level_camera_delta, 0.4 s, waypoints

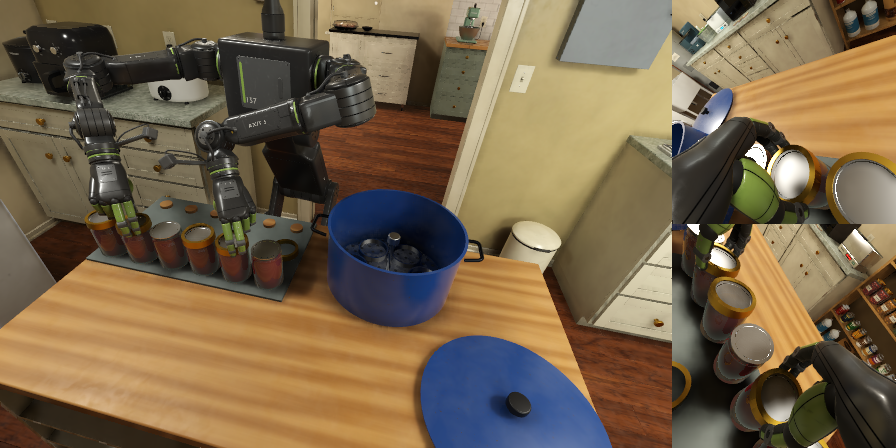R -450 481 615, 1 100 0, 43 0 -90, 65, tips 16 9 125, 24 88 126, 6 88 125, -10 43 56, -22 42 51. L -205 482 562, 2 100 -1, -44 1 90, 64, tips 16 -6 124, 24 -85 125, 6 -84 125, -10 -42 56, -22 -41 51. Base. Camera 596, 3 60 80, 100 -5 0

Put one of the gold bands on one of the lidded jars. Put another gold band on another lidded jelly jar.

R500501502500500500485t501523497i499489500m500487498r500500500l500500500 L498502501500500501485t501475498i499514499m500511498r500500500l500500500 B500500500
